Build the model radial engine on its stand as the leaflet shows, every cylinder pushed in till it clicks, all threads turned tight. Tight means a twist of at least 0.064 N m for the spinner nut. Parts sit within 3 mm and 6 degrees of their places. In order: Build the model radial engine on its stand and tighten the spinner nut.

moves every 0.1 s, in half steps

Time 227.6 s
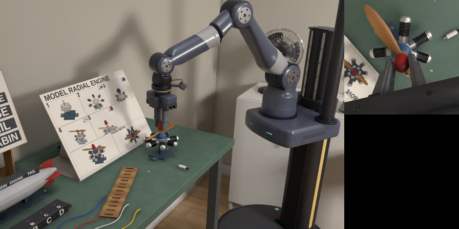C521 R491631562500600500569500427025e558533596

hold
hold
R501500503500500500510
R501500503500500500509
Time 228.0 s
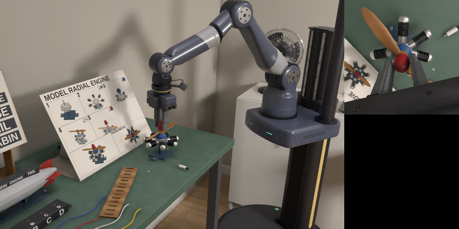C521 R491631562500600500564500423033e558533596

hold
hold
R502498501499492502500
R502498501499450502500
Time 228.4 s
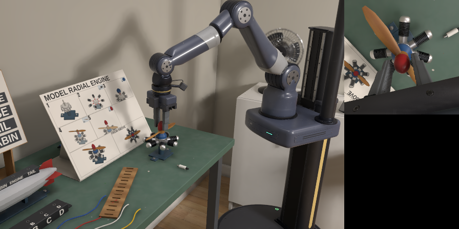C521 R491631562500600500569500428034e558533596

R501498503500406500500
R501498503500384500500
R501498503500380500500
R502498501500382500500
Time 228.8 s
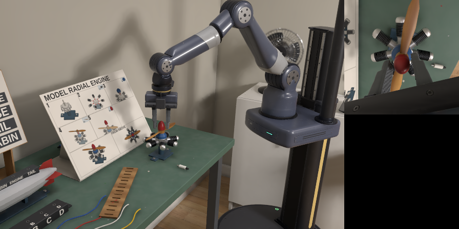C521 R491631562500600500600500505034e558533596

R502498501500380500500
R502498501500380500500
R501498503500382500500
R501498503500382500500
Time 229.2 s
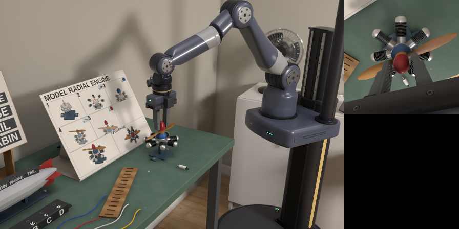C521 R491631562500600500558500581034e558533596

R501498503500380500500
R502498501500380500500
R502498501500382500500
R502498501500382500500
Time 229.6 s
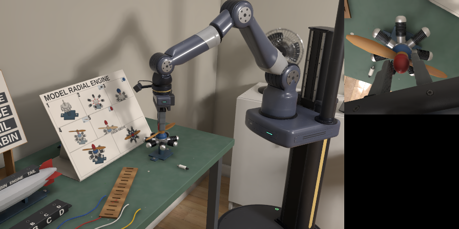C521 R491631562500600500484500599034e558533596

R501498503500382500500
R501498503500380500500
R501498503500380500500
R502500501500382500500
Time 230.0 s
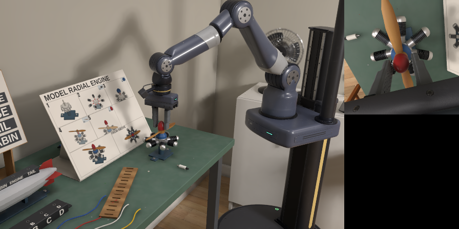C521 R491631562500600500408500539034e558533596

R502500501500382500500
R502498501500380500500
R501498503500380500500
R501498503500382500500
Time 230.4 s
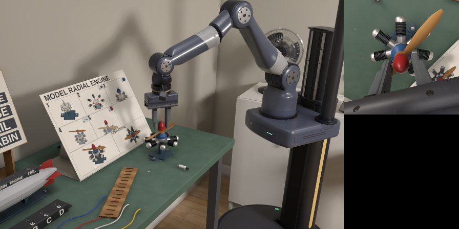C521 R491631562500600500407500463034e558533596

R501498503499380502500
R502498501499380502500
R502498501500382500500
R501498503500380500500
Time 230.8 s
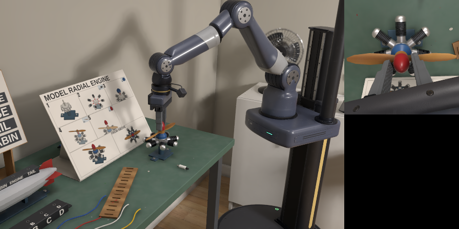C521 R491631562500600500482500402034e558533596

R501500503500388500483
R501498503500430500500
R502498501
hold
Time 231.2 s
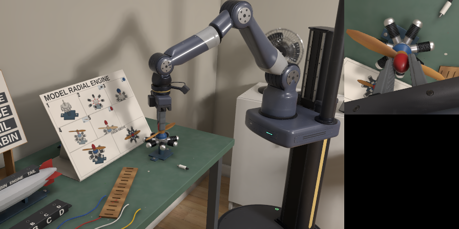C521 R491631562500600500525500403025e558533596

R503498503499508502500
R503498503499550502500
R503498503500594500491
R503498503500616500500
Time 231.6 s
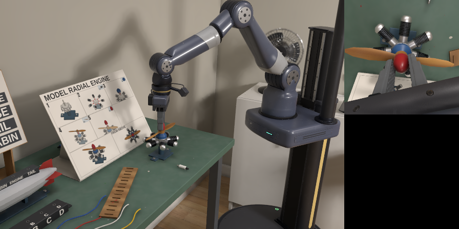C521 R491631562499600500489500401025e558533596

R501498503500620500500
R501498503498622499500
R501498503498620499500
R502498501500618500500
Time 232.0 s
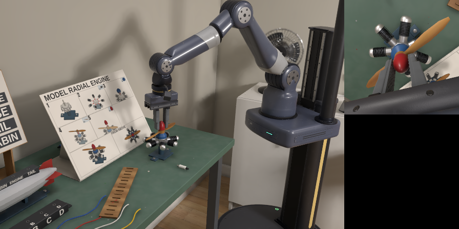C521 R491631562500600500415500447025e558533596

R502498501500618500500
R502498501500620500500
R501498503500620500500
R501498503500620500500
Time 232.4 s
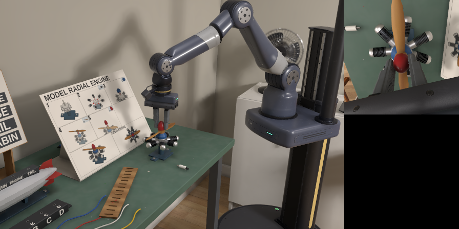C521 R491631562500600500410500544025e558533596

R499498502500620500500
R499498502500618500500
R499498502499618502500
R499498502499620502500
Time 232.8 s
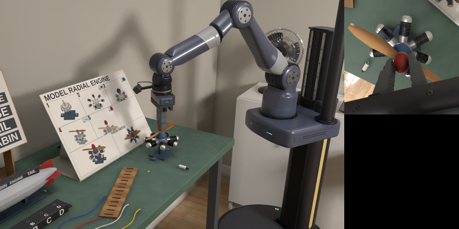C521 R491631562500600500478500597025e558533596

R499498502500620500500
R499498502500620500500
R499498502499618502500
R498498504499620502500
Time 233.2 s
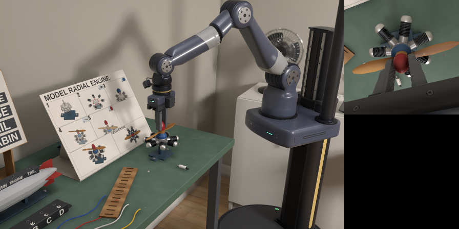C521 R491631561500600500562500578025e558533596

R500498504500620500500
R500498504500620500500
R500498504500618500500
R500498504500618500500
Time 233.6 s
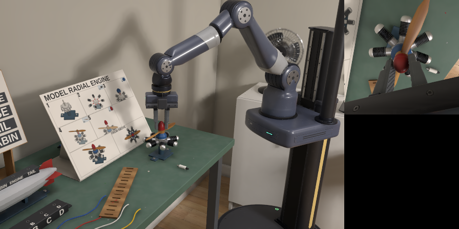C521 R491631561500600500600500501025e558533596

R500498504500618500500
R500498504500620500500
R500498504500610500500
R501498503500570500500
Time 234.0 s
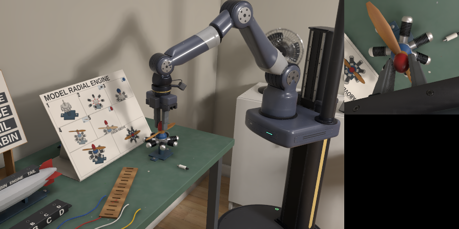C521 R491631561500600500568500427025e558533596

R501498503500526500500
hold
hold
R503498503500500500510
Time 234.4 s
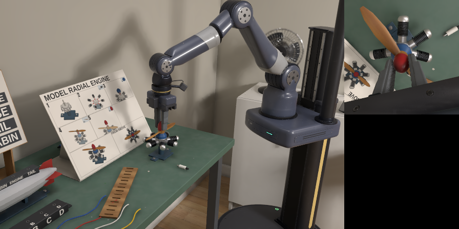C521 R491631561500600500564500423025e558533596

hold
R501498503
hold
R501500503500492500500
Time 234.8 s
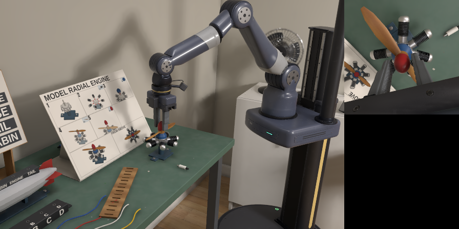C521 R491631562500600500565500424035e558533596

R501500503500452500500
R502498501500412500500
R502498501500394500500
R502498501500388500500
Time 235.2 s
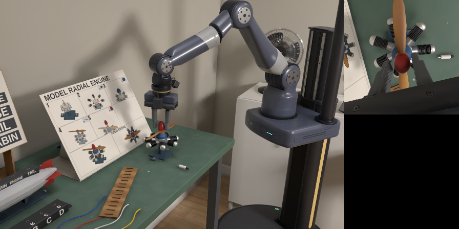C521 R491631562500600500598500478035e558533596

R501498503500390500500
R501498503500390500500
R502498501500390500500
R502498501500390500500
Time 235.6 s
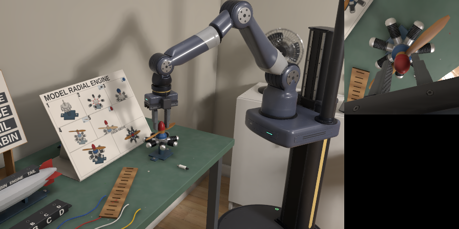C521 R491631562500600500582500558035e558533596

R502498501500390500500
R503498503500388500500
R503498503500388500500
R501498503500390500500
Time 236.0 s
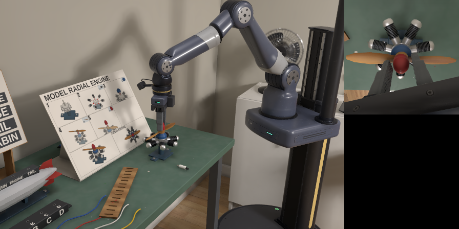C521 R491631562500600500512500599035e558533596

R500498500500390500500
R502500501500390500500
R502500501500390500500
R501498503500390500500
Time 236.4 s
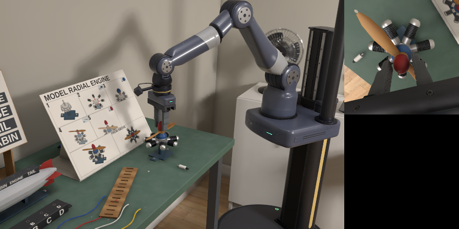C521 R491631562500600500435500576035e558533596

R501498503500390500500
R501498503500396500482
R502498501500434500500
hold
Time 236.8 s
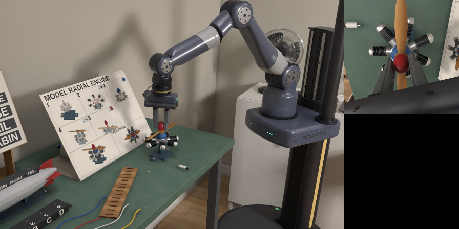C521 R491631562500600500403500525025e558533596

R501498503
R501498503500508500500
R501498503500546500500
R501498503500588500500
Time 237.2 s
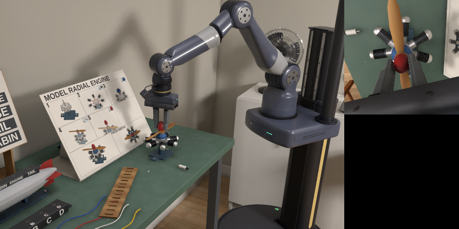C521 R491631562500600500412500548025e558533596

R501498503500606500500
R501498503500610500500
R501498503500610500500
R501498503500610500500
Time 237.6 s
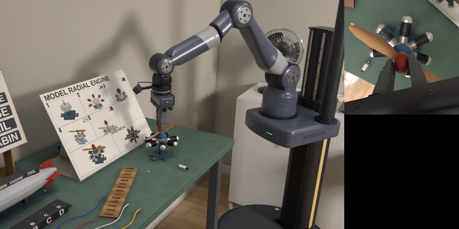C521 R491631562500600500475500597025e558533596

R501498503500610500500
R501498503500612500500
R501498503500612500500
R501498503500610500500
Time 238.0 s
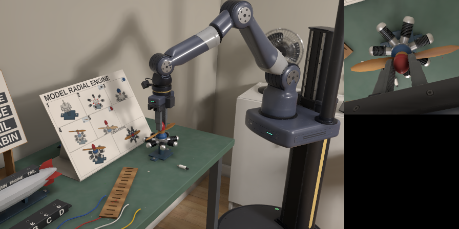C521 R491631562500600500555500583025e558533596

R501498503500610500500
R501498503500612500500
R501498503500612500500
R501498503500610500500
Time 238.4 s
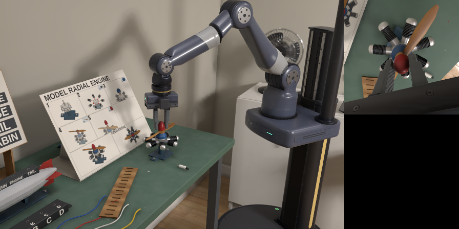C521 R491631562500600500596500527026e558533596

R502498501500614500500
R500498500500614500500
R500498500500614500500
R501498503500606500500
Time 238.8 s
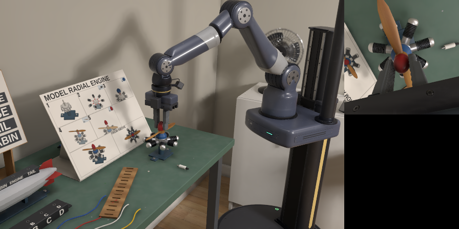C521 R491631562500600500584500445026e558533596

R501498503500566500500
hold
hold
hold
R501498503499502502513
